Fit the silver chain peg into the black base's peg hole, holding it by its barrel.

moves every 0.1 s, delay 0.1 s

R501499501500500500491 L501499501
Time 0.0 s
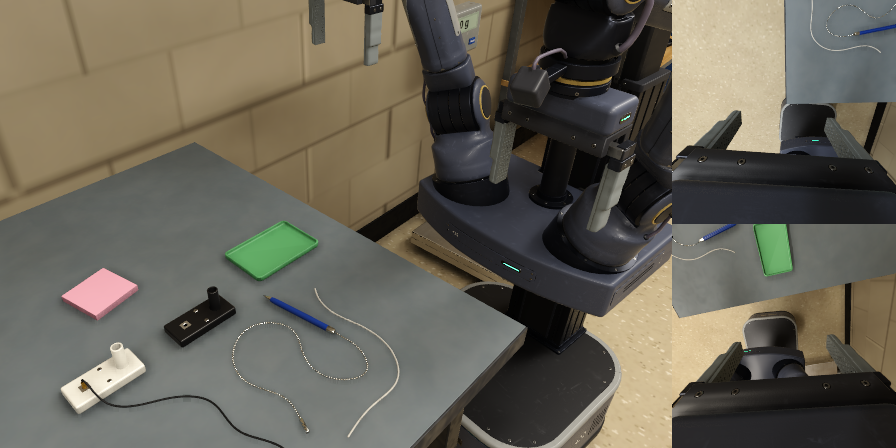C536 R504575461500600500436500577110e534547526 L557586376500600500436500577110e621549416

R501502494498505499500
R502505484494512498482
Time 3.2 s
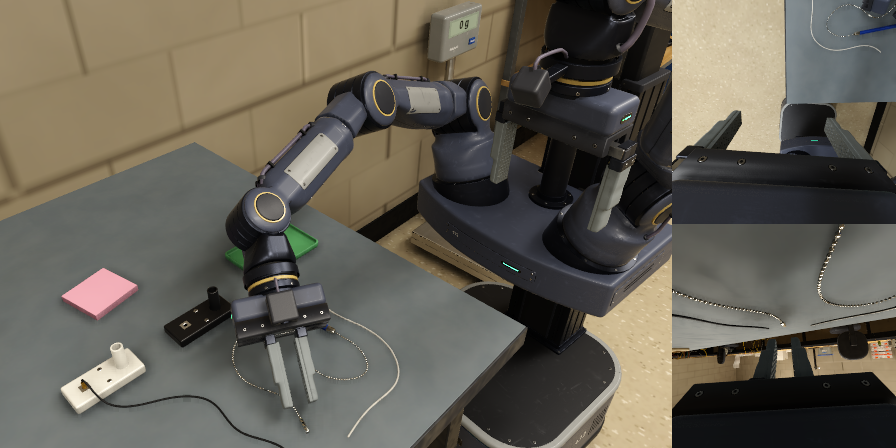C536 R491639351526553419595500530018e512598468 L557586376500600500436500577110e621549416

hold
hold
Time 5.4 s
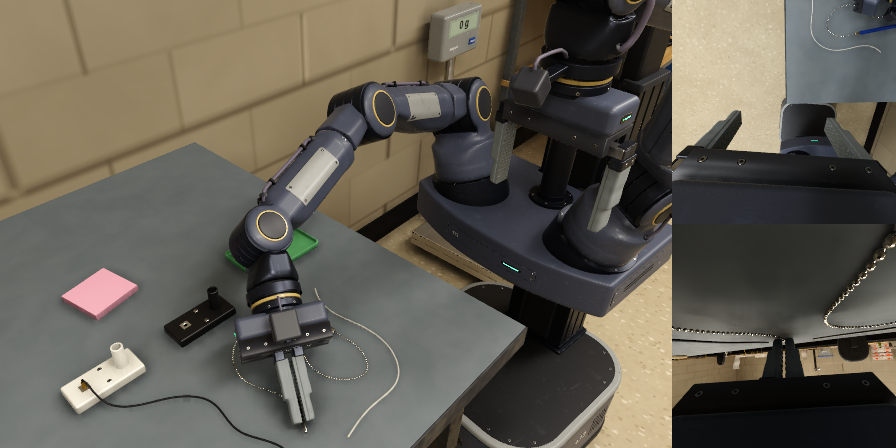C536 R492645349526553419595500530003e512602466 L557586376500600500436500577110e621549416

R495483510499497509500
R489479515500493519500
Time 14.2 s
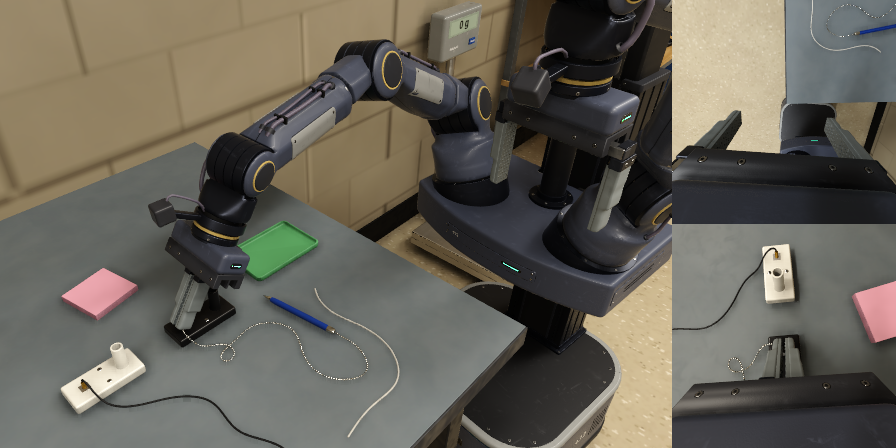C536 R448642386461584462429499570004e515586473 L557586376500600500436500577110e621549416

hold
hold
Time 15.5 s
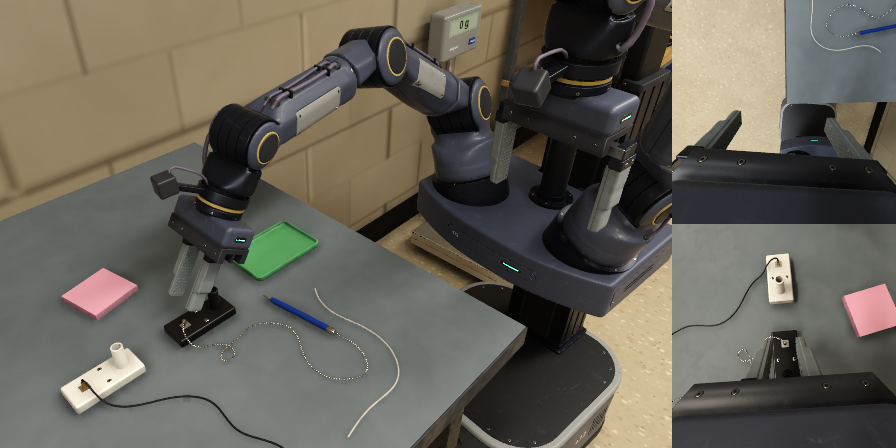C536 R451632389462585463429499570033e517579476 L557586376500600500436500577110e621549416

R520478520
R511488512
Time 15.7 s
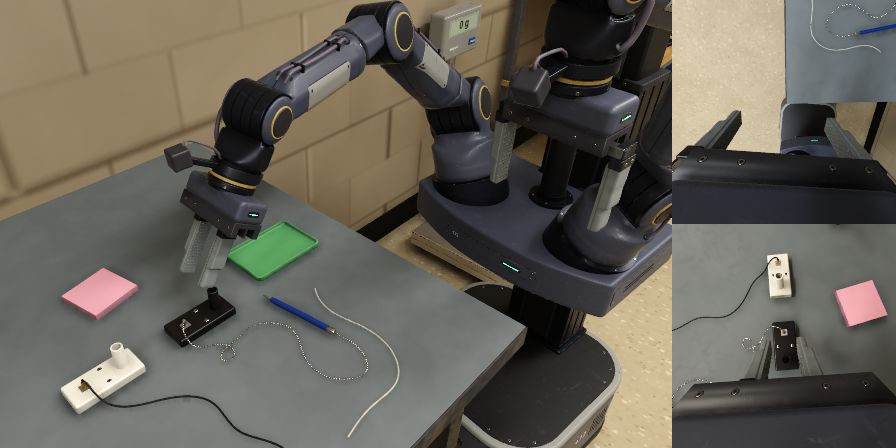C536 R456625393462585463429499570033e520571482 L557586376500600500436500577110e621549416

R503497505500500500500
hold
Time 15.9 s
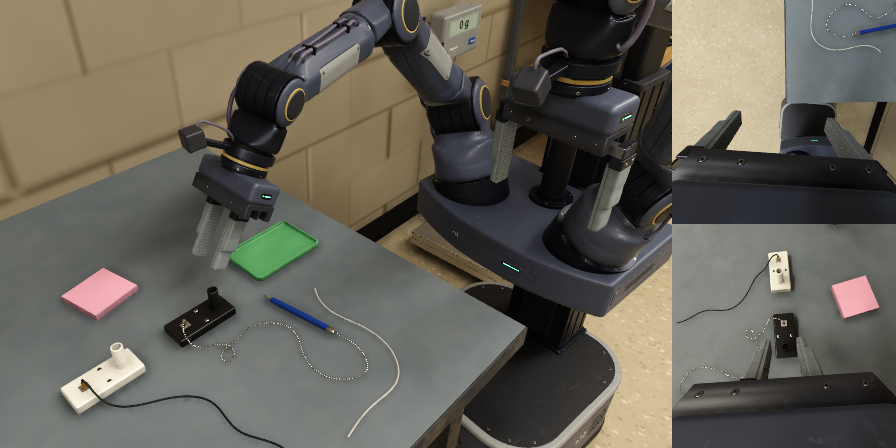C536 R459622396462585463429499570033e522567485 L557586376500600500436500577110e621549416

R500499501
hold
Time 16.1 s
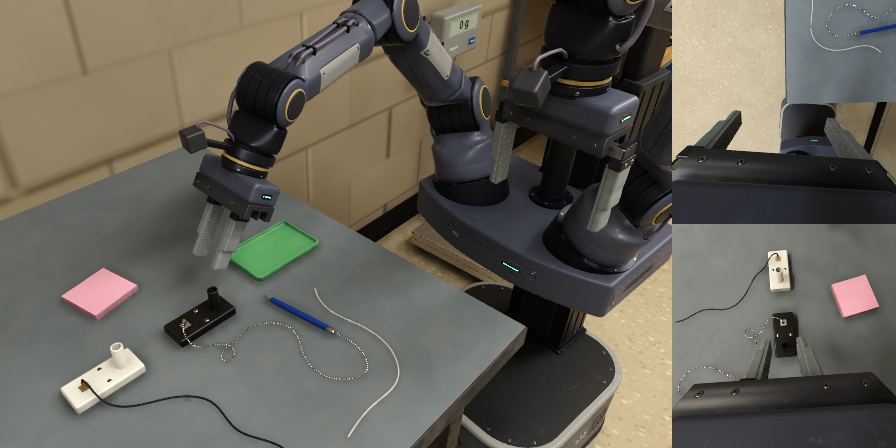C536 R459623396462585463429499570033e522567485 L557586376500600500436500577110e621549416

hold
hold
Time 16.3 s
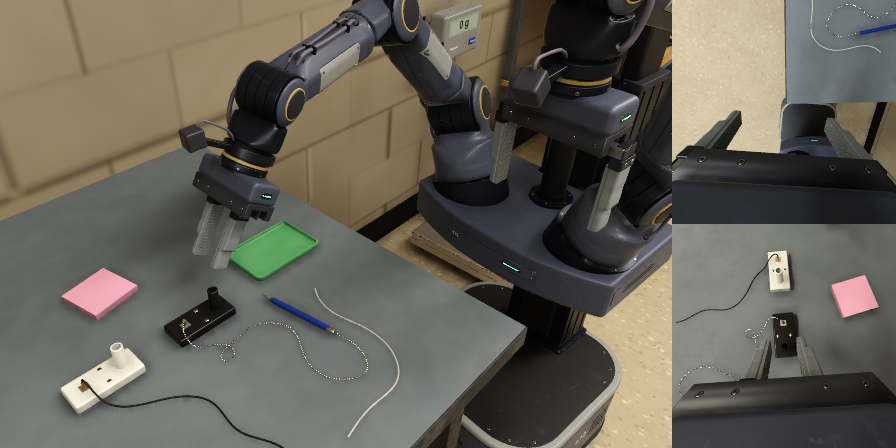C536 R459623396462585463429499570033e522567485 L557586376500600500436500577110e621549416

R501499500
hold
hold
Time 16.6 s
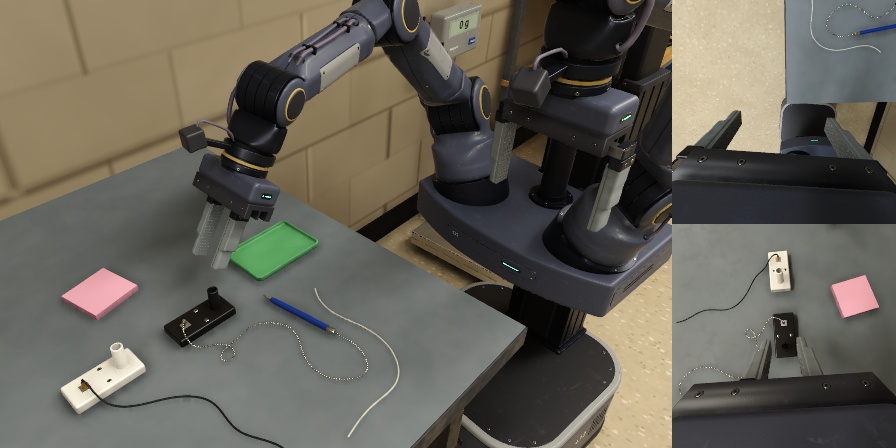C536 R459622396462585463429499570033e522567485 L557586376500600500436500577110e621549416

hold
hold
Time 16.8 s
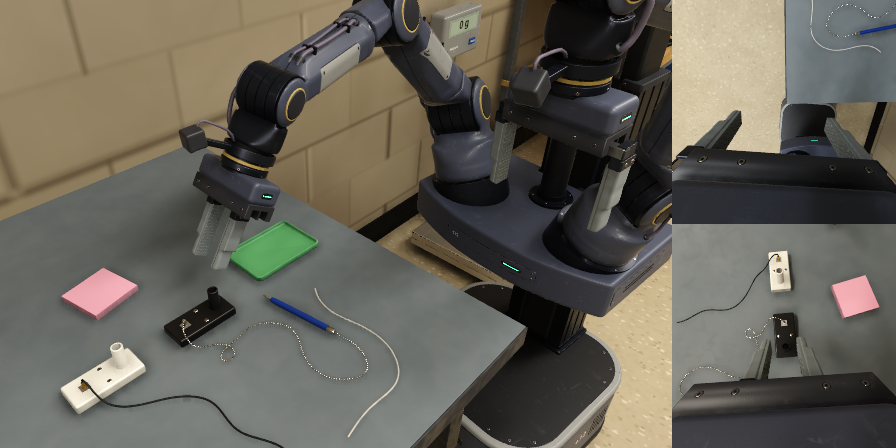C536 R459622396462585463429499570033e522567485 L557586376500600500436500577110e621549416

hold
hold
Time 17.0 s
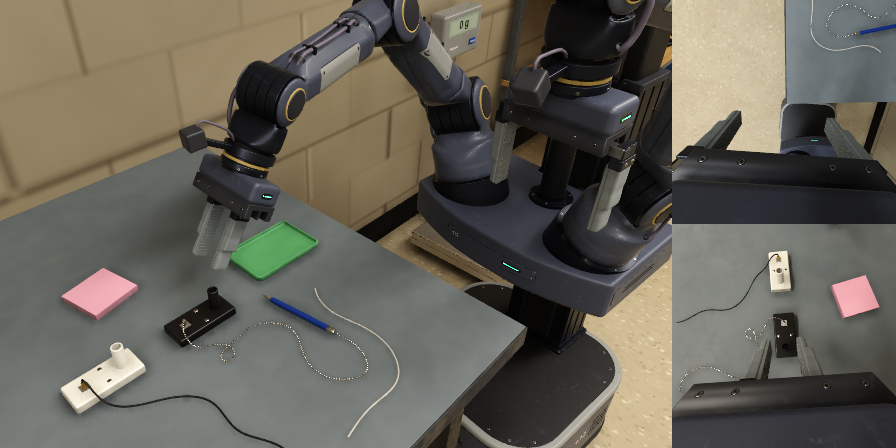C536 R459623396462585463429499570033e522567485 L557586376500600500436500577110e621549416

hold
hold
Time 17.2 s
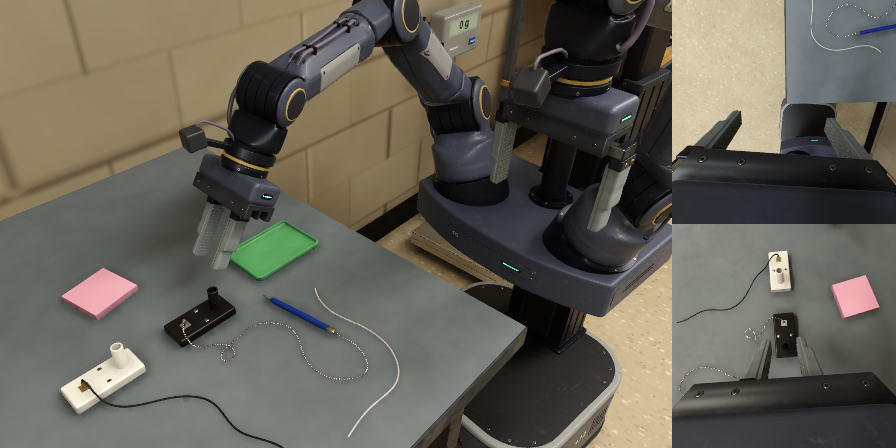C536 R459623396462585463429499570033e522567485 L557586376500600500436500577110e621549416

hold
hold
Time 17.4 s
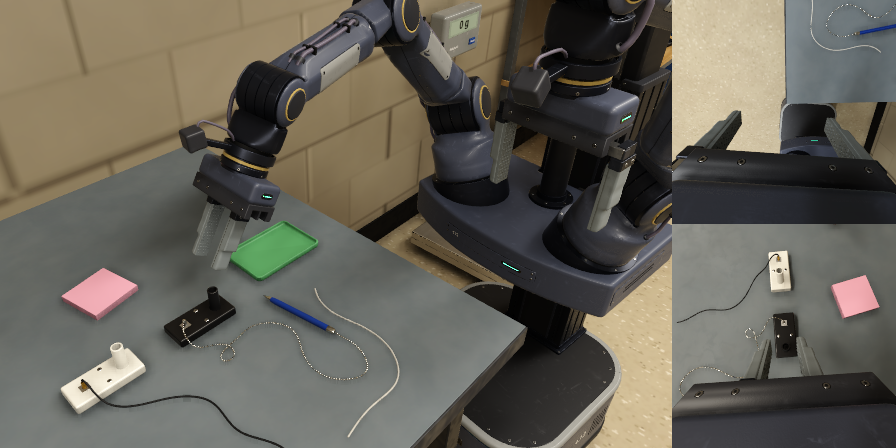C536 R459623396462585463429499570033e522567485 L557586376500600500436500577110e621549416

done
